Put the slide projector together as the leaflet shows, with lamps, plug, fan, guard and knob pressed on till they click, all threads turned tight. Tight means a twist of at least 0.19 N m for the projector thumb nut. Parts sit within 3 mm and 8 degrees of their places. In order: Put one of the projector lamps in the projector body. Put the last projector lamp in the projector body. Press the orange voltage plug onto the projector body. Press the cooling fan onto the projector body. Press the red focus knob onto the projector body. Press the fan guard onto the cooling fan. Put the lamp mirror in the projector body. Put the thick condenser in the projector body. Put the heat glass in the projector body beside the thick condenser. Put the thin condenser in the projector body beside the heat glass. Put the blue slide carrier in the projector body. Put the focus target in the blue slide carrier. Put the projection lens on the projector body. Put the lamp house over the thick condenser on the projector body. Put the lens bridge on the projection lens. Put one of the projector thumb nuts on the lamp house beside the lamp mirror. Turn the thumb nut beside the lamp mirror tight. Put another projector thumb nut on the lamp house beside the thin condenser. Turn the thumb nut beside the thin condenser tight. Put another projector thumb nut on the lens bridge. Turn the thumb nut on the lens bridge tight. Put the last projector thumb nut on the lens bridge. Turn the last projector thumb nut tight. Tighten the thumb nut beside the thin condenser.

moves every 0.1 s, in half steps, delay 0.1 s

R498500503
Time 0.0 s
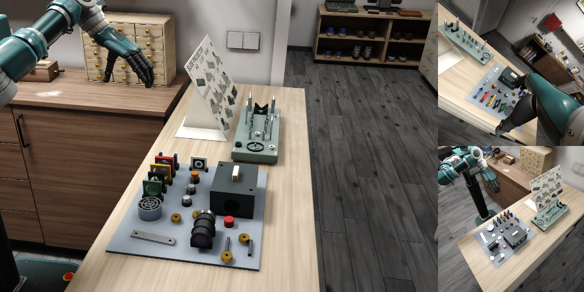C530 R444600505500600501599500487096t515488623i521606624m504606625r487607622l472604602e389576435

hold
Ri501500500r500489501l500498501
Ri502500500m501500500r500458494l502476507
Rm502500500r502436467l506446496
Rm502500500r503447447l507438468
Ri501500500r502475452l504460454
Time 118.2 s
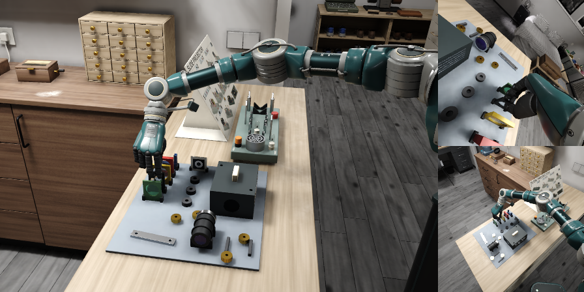C530 R463661488500600500485500401002t515537624i524554626m506554625r490540564l479539557e541589518

Ri498491497r500500497
Rt502515495l500500498
Rr500500497l500500498
R506496499
R506482499r500501497l500501498
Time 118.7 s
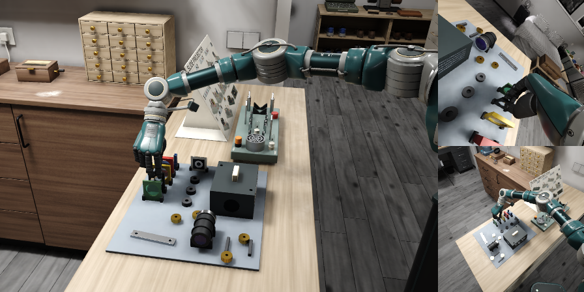C530 R463661488500600500485500401001t515537624i524553626m506554625r490540560l479540554e541589518

R504466501
R506446499
R509432502m500494497r500501498l500501498
R523422515e520468533
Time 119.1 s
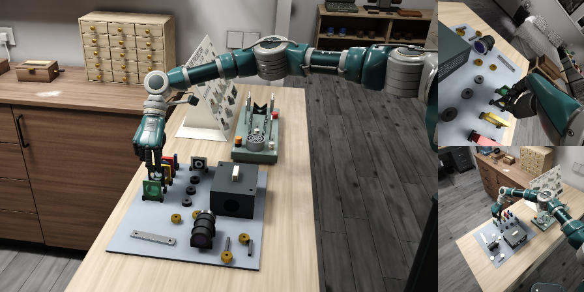C530 R463651488500600500485500401001t515537624i524553626m506554625r490541558l479541552e542585521

R541422532
R562442550r499501499l500501499
R577468564
R582484570
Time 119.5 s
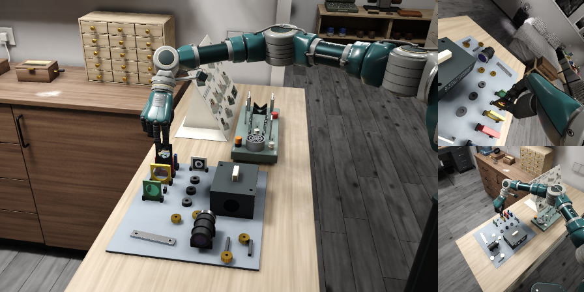C530 R472639496500600500485500401001t515537624i524553626m506554625r490542556l478542551e554581536

R583490569498498496500
R582490568499498494500
R582490568499500494500e570510543
R583492569499500494500e570516541
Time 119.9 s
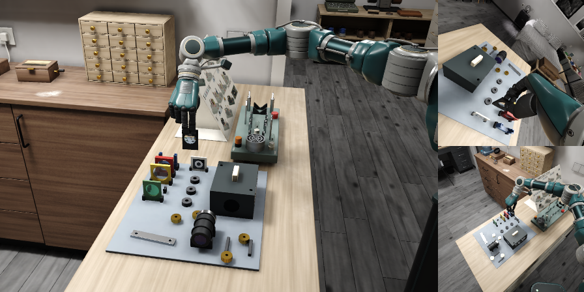C530 R489637511502600500486500401001t515537624i524553626m506554625r490542556l478542551e571582549

R582494570
R582494570498498496500
R582494570499498494500
R582496570499500494500
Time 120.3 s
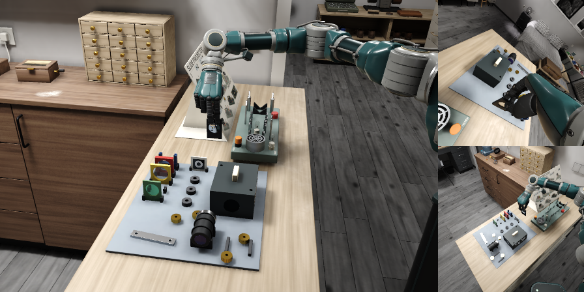C530 R507636527504600499486499401001t515537624i524553626m506554625r490542556l478542551e587585557

R581496569499500494500
R582498570
R579500568499498494500e558510509
R575502563e552506507
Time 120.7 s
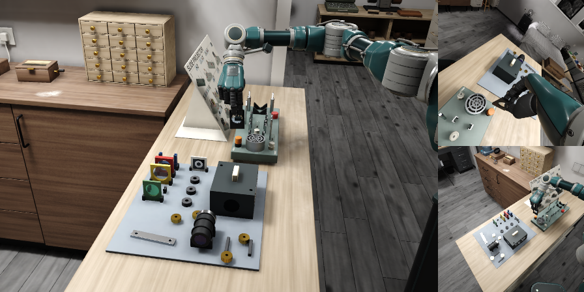C530 R526635544508600498487499401001t515537624i524553626m506554625r490542556l478542551e602586560

R564508554499500494500e542502504
R546520538
R526530522501500496500
R510530507
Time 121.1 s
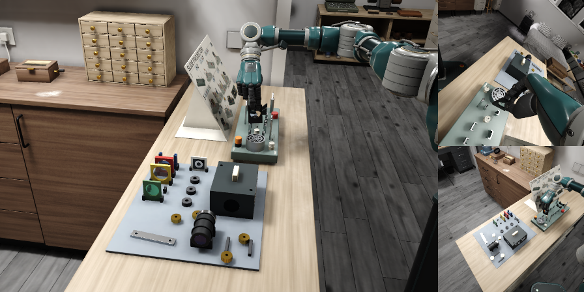C530 R537638553510599497486499401001t515537624i524553626m506554625r490542556l478542551e610586561

R503522500
R500512497
hold
hold
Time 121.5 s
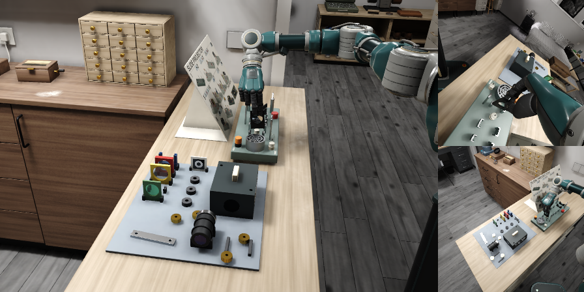C530 R537642554511599498487499401001t515537624i524553626m506554625r490542556l478542551e609587561

hold
hold
hold
R496500495
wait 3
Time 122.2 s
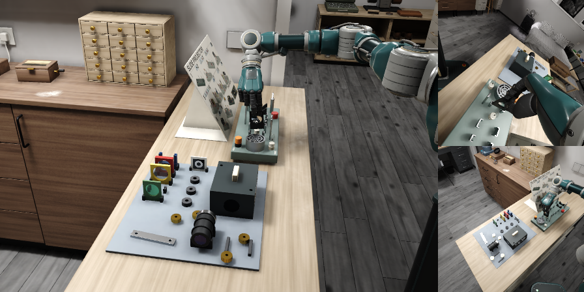C530 R537642553511599498487499401001t515537624i524553626m506554625r490542556l478542551e609587561

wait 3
R500506493498504499500
R503512490498506499500t503515495r500501500
R503510492
R501506496
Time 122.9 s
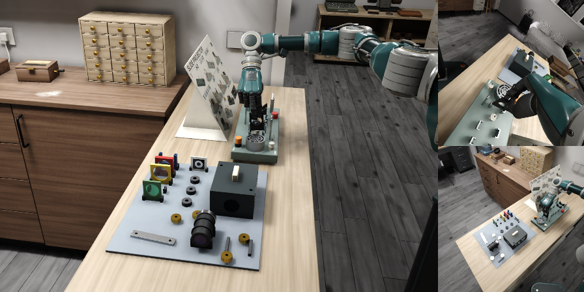C530 R537644552512599497484499401001t515537624i524553626m506554625r490543556l478542551e610588561

R500506497
R500506497
hold
R500502497
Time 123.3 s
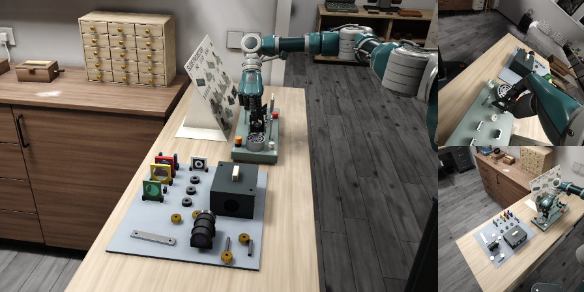C530 R537645552512599497484499401001t515537624i524553626m506554625r490543556l478542551e609588561

hold
R497502498
R497504498
R497504498
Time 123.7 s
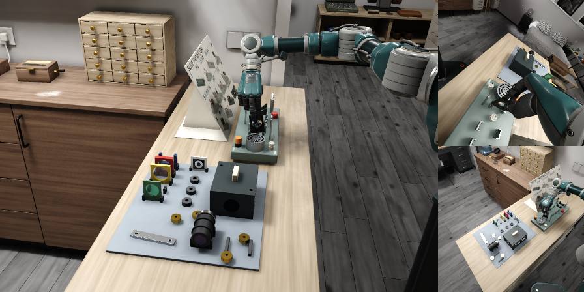C530 R536646552512599497484499401001t515537624i524553626m506554625r490543556l478542551e609588561

R500504497
R500506497
R504508498501500506500
R508510496501500508500
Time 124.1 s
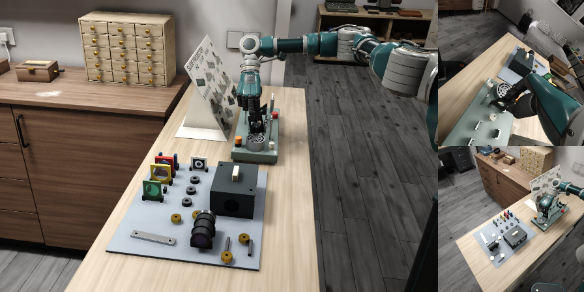C530 R535647552510599497484499401001t515537624i524553626m506554625r490543556l478542551e609588561

R515512497501500511500
R515510497502500514500
R515508497503500512500
R511506496501500508500
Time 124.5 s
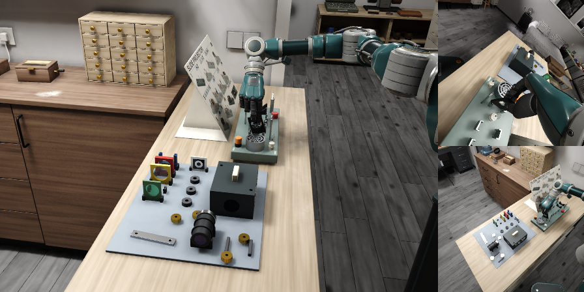C530 R537648552502600498484498401001t515537624i524553626m506554625r490543556l478542551e615590561

hold
R504504498
hold
hold
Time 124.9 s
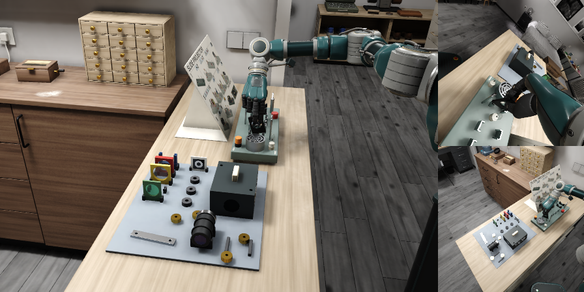C530 R538649552500600498484498401000t515538624i524552626m506553625r490543556l478542551e616591561

R502488497502500501500
R502476497
R501474496504502505500
R501480496507502508500
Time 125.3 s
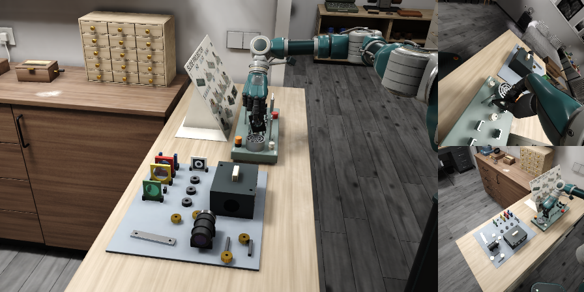C530 R538645552498600500484499401001t515538624i524553626m506554625r490543556l478542551e618590561

R500488497507502508500
R500494497
R500496497502500501500
R500498497502500501500
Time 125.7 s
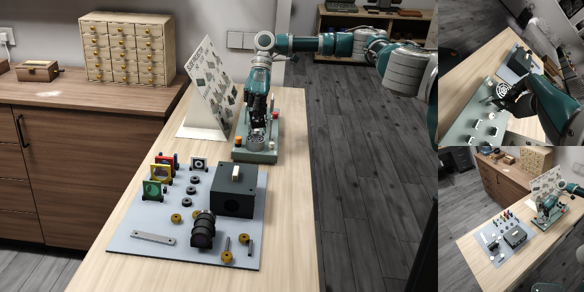C530 R538644552495600503483502401001t515538624i524553626m506554625r490543556l478542551e620589561

hold
hold
hold
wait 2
R502502497500498503500
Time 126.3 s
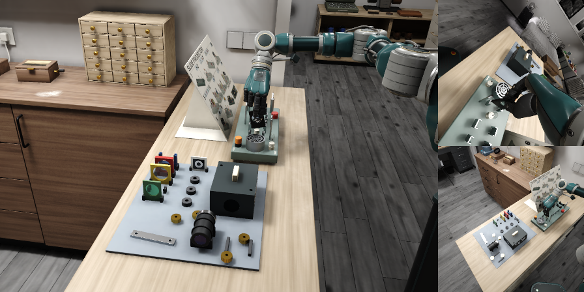C530 R538644552494600503483502401001t515538624i524553626m506554625r490543556l478542551e620589561

R502504497501498508500
R502506497
R501506498
R500506497
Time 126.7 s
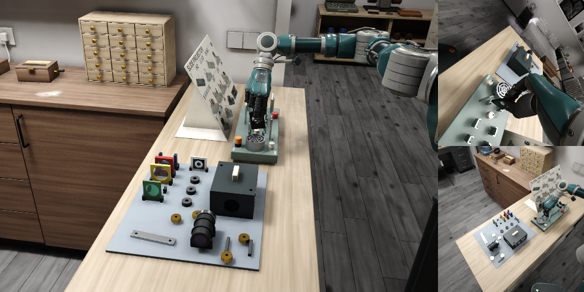C530 R538645552490599503484502401001t515538624i524553626m506554625r490543556l478542551e622590561

R498506496
R498504496
R498502496
R497502498
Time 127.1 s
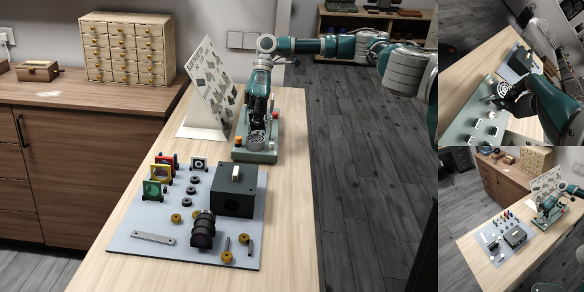C530 R538646552490599503484502401001t515538624i524553626m506554625r490543556l478542551e622591561

R496500499
R496500499
R497500498
R498502496
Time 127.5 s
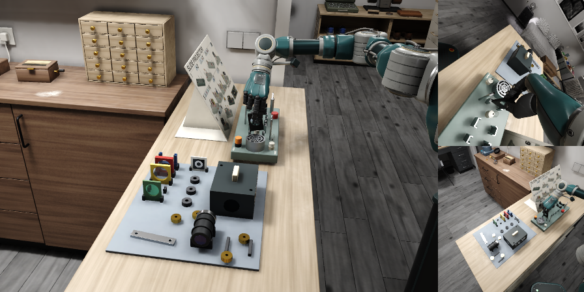C530 R537647552490599503484502401001t515538624i524553626m506554625r490543556l478542551e621591561

R501504496
R502506497502500504500
R507508498501500508500
R511508496501500511500
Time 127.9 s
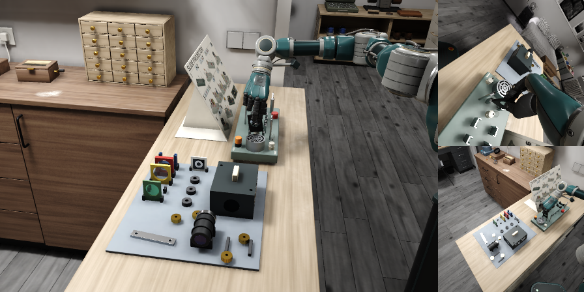C530 R538648552486599504484501401001t515538624i524553626m506554625r490543556l478542551e623592560

R514508495502500514500
R511506496503500512500
R507504498501500508500
R502502497
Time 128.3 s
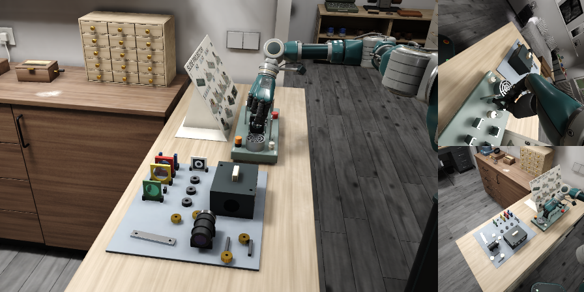C530 R539649552479598505484501401001t515538624i524553626m506554625r490543556l478542551e628595559

hold
hold
hold
R501486496
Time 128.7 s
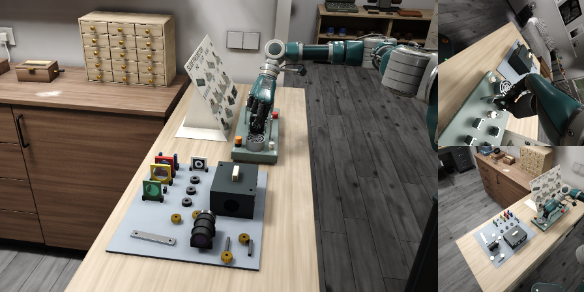C530 R539649552479598505484501401001t515538624i524553626m506554625r490543556l478542551e629595559

R500474497
R498476499499500494500
R497486498499500489500
R494492498498500486500
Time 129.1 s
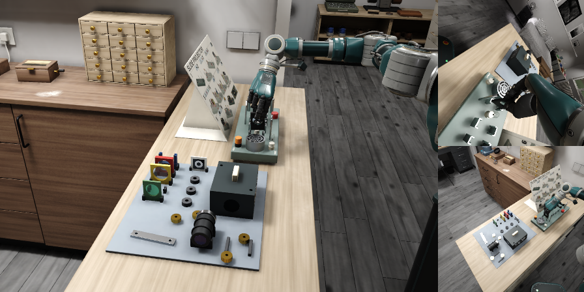C530 R539645552484599504484501401001t515538624i524553626m506554625r490543556l478542551e627592560

R494494498497500488500
R496494499497500490500
R500496497499500494500
hold
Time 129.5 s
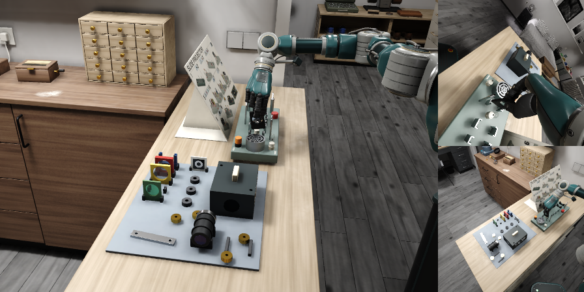C530 R539644552490599502484501401001t515538624i524553626m506554625r490543556l478542551e623590560

R500498497
hold
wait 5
R499500494501498498500
R496502492504498498500
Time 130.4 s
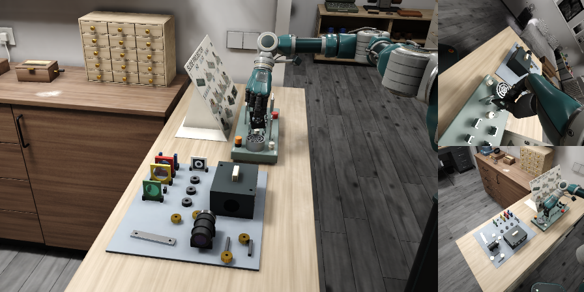C530 R538644552490599502484501401001t515538624i524553626m506554625r490543556l478542551e622590561

R498504493
R498504496
R500504497
R500506497
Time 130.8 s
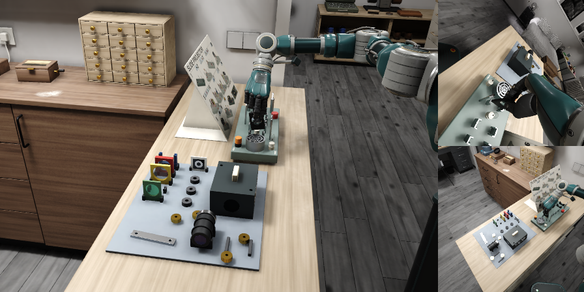C530 R538646552491599504484503401001t515538624i524553626m506554625r490543556l478542551e622590561

hold
R500502497
R497502498
R495500496
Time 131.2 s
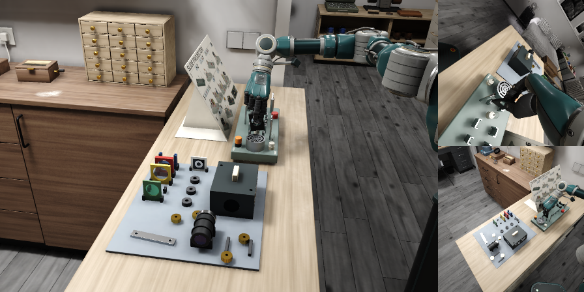C530 R538646552491599504484502401001t515538624i524553626m506554625r490543556l478542551e621590561

R495500496
R497500498
R500502497
R500504497
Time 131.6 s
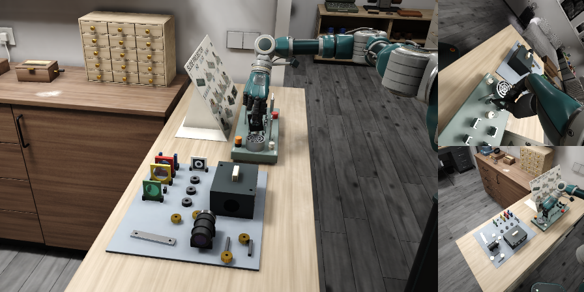C530 R537647552491599504484502401001t515538624i524553626m506554625r490543556l478542551e621590561

R502506497500500503500
R505506496501500508500
R511508496503500512500
R514508495502500514500
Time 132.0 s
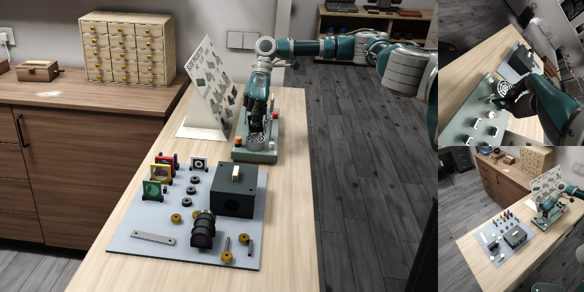C530 R538649552486599505484502401001t515538624i524553626m506554625r490543556l478542551e624592560

R511508496501500511500
R508504496501500508500
R502502497
hold
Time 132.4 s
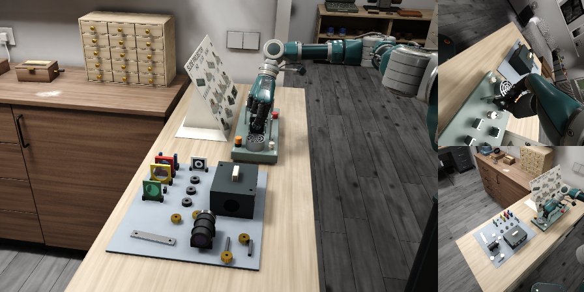C530 R539650552479598505484502401001t515538624i524553626m506554625r490543556l478542551e629594559

hold
hold
R501484498
R501472498500500497500
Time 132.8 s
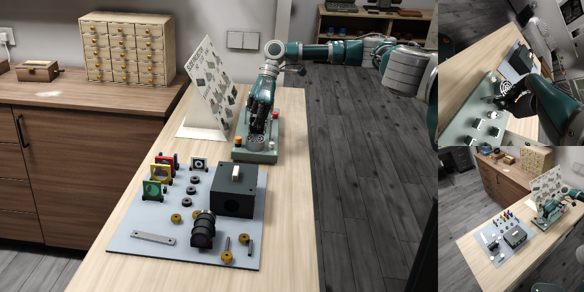C530 R539650552479598505484502401001t515538624i524553626m506554625r490543556l478542551e628594559

R500476497498500493500
R494486498495502486500
R493492500494502485500
R494494501495500486500
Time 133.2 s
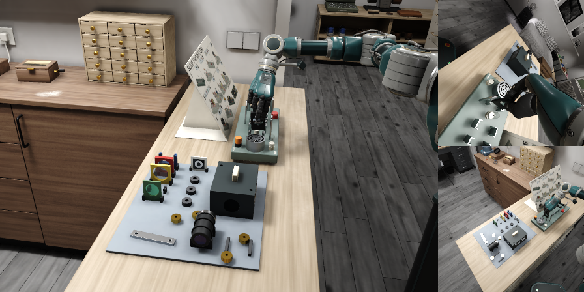C530 R539645552486599503484501401001t515538624i524553626m506554625r490543556l478542551e624591560

R497496500497500490500
R498496499498500493500
Rt502515494i498492497m499495498
hold
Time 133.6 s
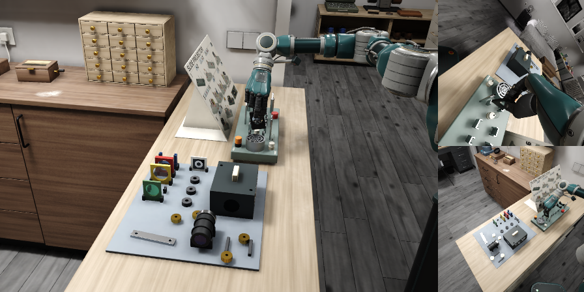C530 R538645552492600500484499401001t515538624i524553626m506554625r490543556l478542551e621590561

hold
hold
hold
hold
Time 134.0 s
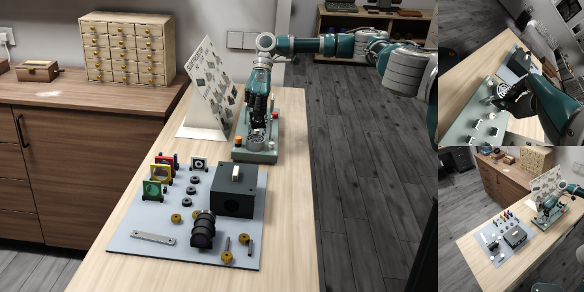C530 R538645552492600500484499401001t515538624i524553626m506554626r490543556l478542551e621590561

R500500497500498503500
R498500499499496504500
R498502499
R500504497
R500506497
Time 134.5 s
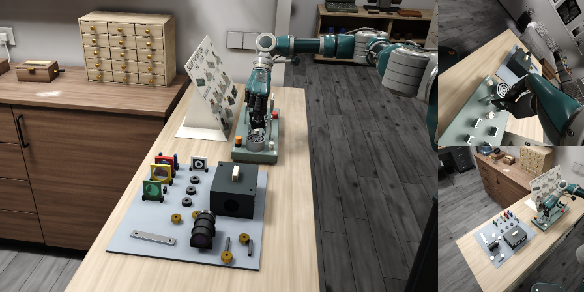C530 R538645553490600500485498401001t515538624i524553626m506554626r490543556l478542551e621591561

R500504497502500501500
R500504497
hold
R497500498
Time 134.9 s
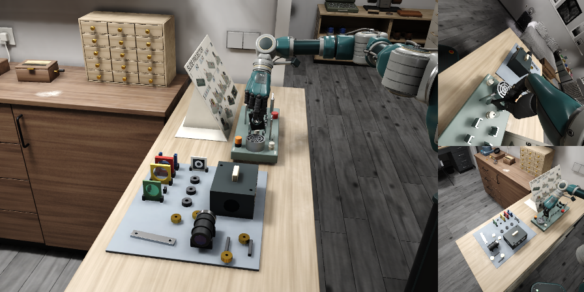C530 R538646553490599500485499401001t515538624i524553626m506554626r490543556l478542551e621591561

R494500498
hold
R497502498
R498504496
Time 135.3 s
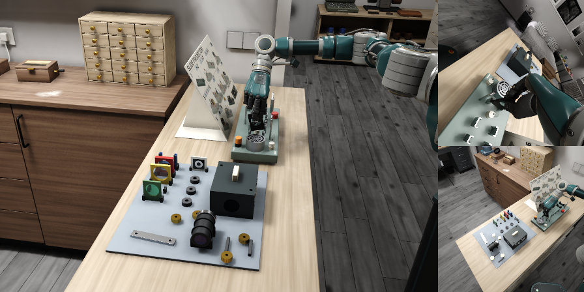C530 R537647553490599500485499401001t515538624i524553626m506555626r490543556l478542551e620591561

R498504496
R502506497500500503500
R505508496501500508500m500493496
R511508496503500512500
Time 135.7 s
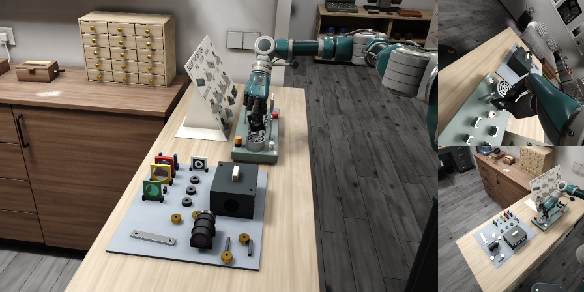C530 R538648553487599500485498401001t515538624i524553626m506555626r490543556l478542551e622592560

R511508496503500515500
R511510496503500512500
R510510497501500508500
hold
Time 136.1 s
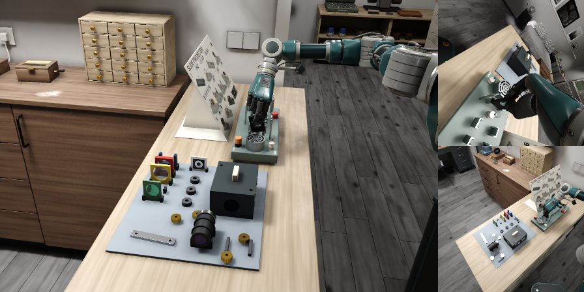C530 R539648552479598502486499401001t514539624i524553626m506555626r490543556l478542551e628595559

Rt505513496
hold
hold
R504494498
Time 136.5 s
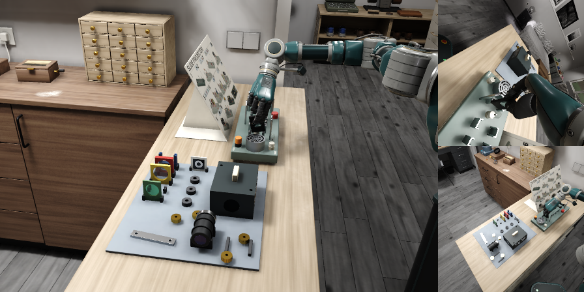C530 R539649552477597502486499401001t514538624i524553626m506555626r490543556l478542551e628595559

R504482498
R501482498498502503500
R500488497494504508500
R497494498494504511500
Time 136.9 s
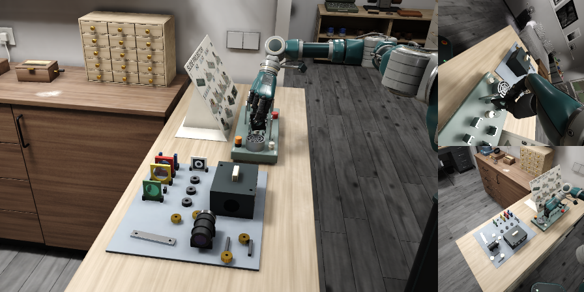C530 R539646552476597501485497401001t515538624i524553626m506555626r490543556l478542551e630595559

R497498498496502509500
R498500496495502506500
R500502497
R500500497
